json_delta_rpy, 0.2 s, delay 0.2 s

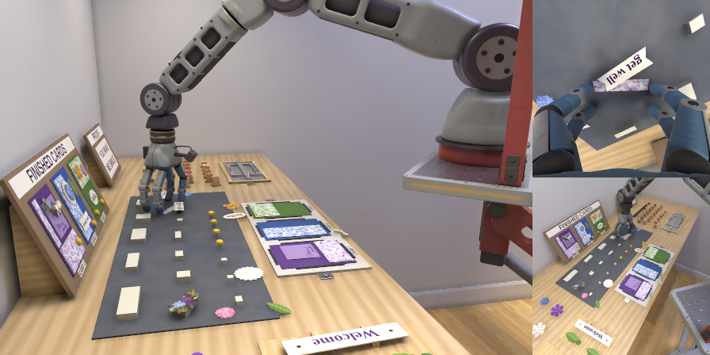R 914 221 17, 2 1 -100, -19 98 0, 79, tips 18 -48 146, 18 48 146, -18 48 147, -18 -48 146. Base. Camera 142 1018 351, 50 -83 -24, -86 -52 0

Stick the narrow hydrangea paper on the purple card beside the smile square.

{"arm": {"position": {"x": 0.0, "y": 0.2, "z": -1.2}}}
